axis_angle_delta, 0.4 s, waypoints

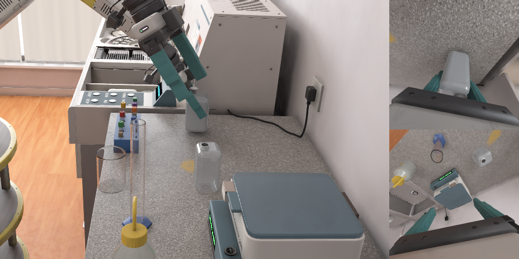R 749 -402 345, 54 -20 -82, 34 94 0, 110. L 832 106 71, 57 -4 -82, 6 100 0, 59. Camera 667 -1290 672, 10 90 -43, 100 -8 6

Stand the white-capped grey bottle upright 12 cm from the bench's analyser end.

right position: 0.0 0.0 0.0
left position: 0.0 0.0 -0.4; gripper: 5.4
